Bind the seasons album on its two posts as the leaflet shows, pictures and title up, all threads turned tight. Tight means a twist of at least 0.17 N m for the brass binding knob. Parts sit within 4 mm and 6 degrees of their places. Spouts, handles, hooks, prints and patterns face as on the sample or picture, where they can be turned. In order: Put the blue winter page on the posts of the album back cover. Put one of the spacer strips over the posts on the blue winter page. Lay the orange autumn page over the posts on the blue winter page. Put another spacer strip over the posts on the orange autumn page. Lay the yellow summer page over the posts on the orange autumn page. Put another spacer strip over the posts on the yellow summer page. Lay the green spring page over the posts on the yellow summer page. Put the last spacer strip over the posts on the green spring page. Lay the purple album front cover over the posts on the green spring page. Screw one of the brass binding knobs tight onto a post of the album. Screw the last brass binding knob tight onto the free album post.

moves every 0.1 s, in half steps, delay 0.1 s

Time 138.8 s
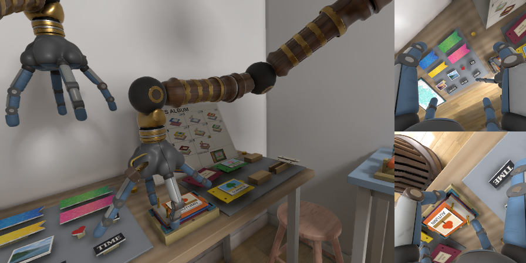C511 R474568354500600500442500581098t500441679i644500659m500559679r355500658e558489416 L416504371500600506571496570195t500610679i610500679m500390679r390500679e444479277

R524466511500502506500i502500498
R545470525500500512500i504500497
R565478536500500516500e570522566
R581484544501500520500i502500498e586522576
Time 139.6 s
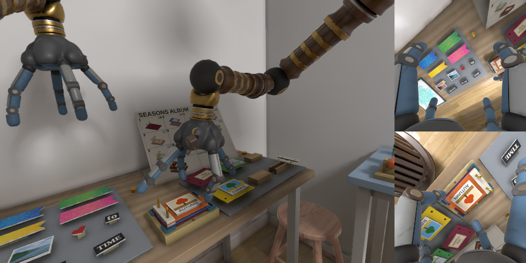C511 R500559369480598499443490582098t500441679i646500657m500559679r355500659e588493445 L417504371500600506571496570195t500610679i610500679m500390679r390500679e444479277

R589494552497498482500e559490540
R579496546499500480500e547488533
R567500538499500482500e537490525
R547502527500500486500
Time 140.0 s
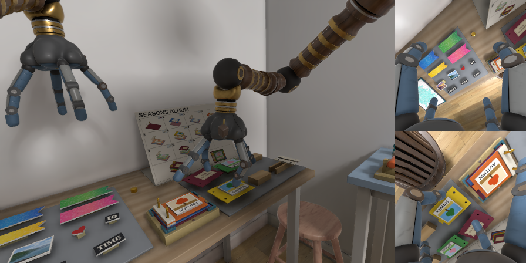C511 R520558380492600497442497581098t500441679i646500657m500559679r355500659e601491453 L417504371500600506571496570195t500610679i610500679m500390679r390500679e444479277

R526504517500500490500
R512502508
hold
hold
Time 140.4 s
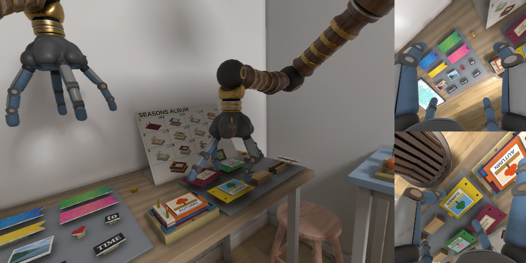C511 R523559382496600497442500581098t500441679i646500657m500559679r355500659e603491454 L416504371500600506571496570195t500610679i610500679m500390679r390500679e444479277

hold
hold
R504510500t500501500i499500501m500498500
R504520500i497500503m500497500r501500500
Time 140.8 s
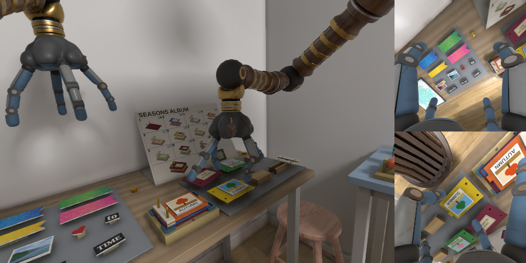C511 R523560382496600497442500581097t500441679i646500657m500558679r355500659e603491454 L416504371500600506571496570195t500610679i610500679m500390679r390500679e444479277

R502532500500498500500i499500501r499500499
R502544502500496500500t500501500i500500499m500499500r497500497
R504544500i501500499m500501500e504510494
R504536500t500502500m500497500r496500497e502506496
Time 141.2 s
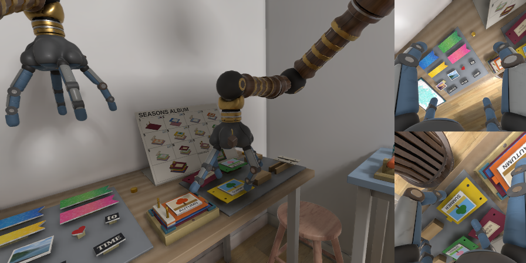C511 R523569383497600497441500580095t500442679i643500661m500557679r357500660e604494453 L416504371500600506571496570195t500610679i610500679m500390679r390500679e444479277

R502524500t500505500m500495500
R502514500m500495500
Rt500505500m500495500
Rt500501500m500498500
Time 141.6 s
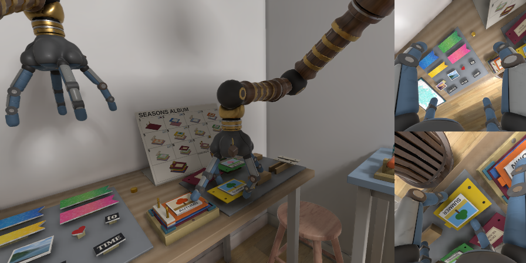C511 R523573383496600497440500580086t500447679i644500659m500552679r354500658e605495452 L416504371500600506571496570195t500610679i610500679m500390679r390500679e444479277

Rt500501500i500500499m500498499r502500502
Rt500502500i499500501m500496499r504500504
Rm500497499r505500504
Ri501500499r502500502
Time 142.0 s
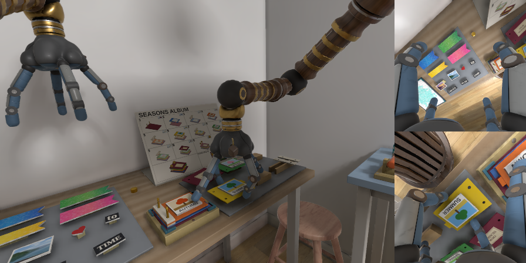C511 R523572383496600497440500580085t500447679i642500661m500551679r358500661e605495452 L416504371500600506571496570195t500610679i610500679m500390679r390500679e444479277

Rt500502499r501500501
R502494500r502500501
R502488500i499500501r501500500
R502474500i498500502
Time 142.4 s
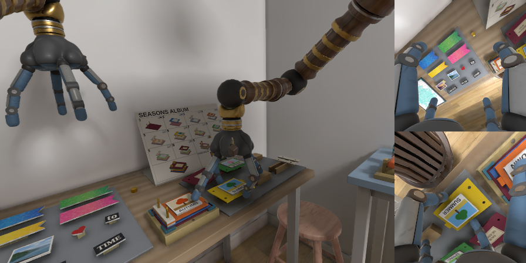C511 R523571383496600497440500580085t500447679i642500661m500551679r360500663e605495452 L416504371500600506571496570195t500610679i610500679m500390679r390500679e444479277

R502462500i498500501r501500501
R502464500i500500499
R504474498
R504486498
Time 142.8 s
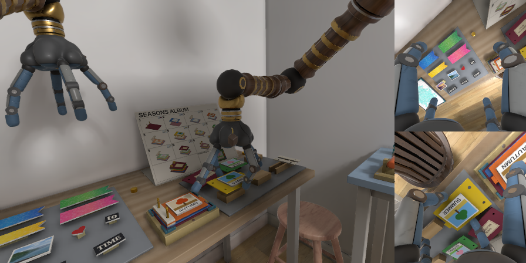C511 R523564383496600497440500580085t500447679i637500665m500551679r361500663e604493453 L416504371500600506571496570195t500610679i610500679m500390679r390500679e444479277

hold
hold
hold
hold
R490496494500500502500e486494498
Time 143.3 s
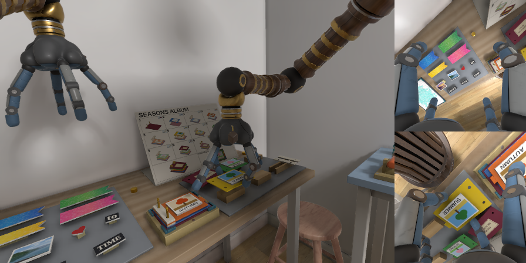C511 R523564382496600497440500580085t500447679i637500666m500551679r361500664e604493453 L416504371500600506571496570195t500610679i610500679m500390679r390500679e444479277

R476494487500500506500e474496493
R455492473502500510500e462500483
R437490462502502512500e445502474
R421486456500502510500e429498464
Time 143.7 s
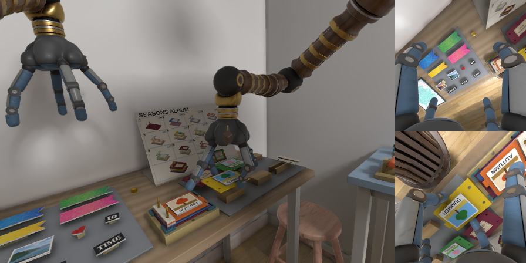C511 R515563378491600498441497580085t500447679i636500666m500551679r361500664e595492450 L417504371500600506571496570195t500610679i610500679m500390679r390500679e444479277

R413484452e419494456
R411484452500502498500e409486449
R415486454500502494500e404480445
R431492462498500492500e421480450
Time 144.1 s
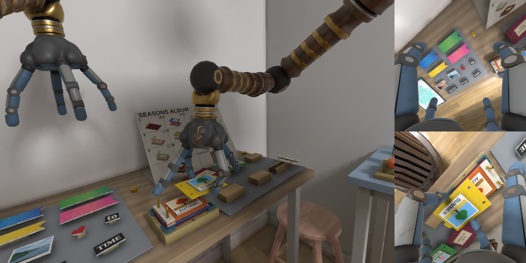C511 R495560367491600498442497581085t500447679i636500666m500551679r361500664e575489438 L416504371500600506571496570195t500610679i610500679m500390679r390500679e444479277

R449496471498500492500
R474502485
R492504494
hold
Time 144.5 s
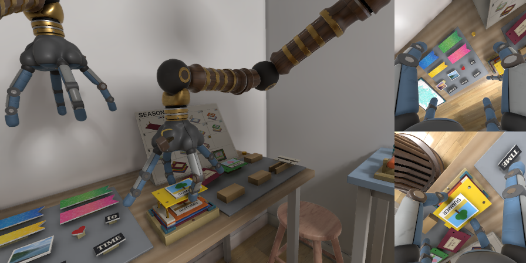C511 R486560362497600497442500582085t500447679i636500666m500551679r361500664e567487432 L416504371500600506571496570195t500610679i610500679m500390679r390500679e444479277

hold
hold
hold
hold
